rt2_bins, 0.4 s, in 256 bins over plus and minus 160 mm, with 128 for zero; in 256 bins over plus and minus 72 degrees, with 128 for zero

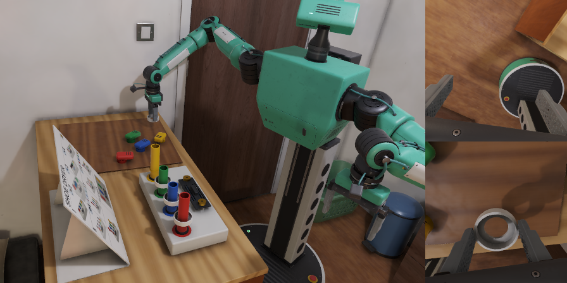R 254 -666 76, -2 1 -100, -30 -95 0, 57. L 453 397 280, 0 1 -100, 0 -100 -1, 110. Base. Camera 1188 579 833, -65 -58 -49, -71 70 11

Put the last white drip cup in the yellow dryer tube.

0 167 183 157 127 127 127 137 128 128 128 128 128 128 0 128 128 128
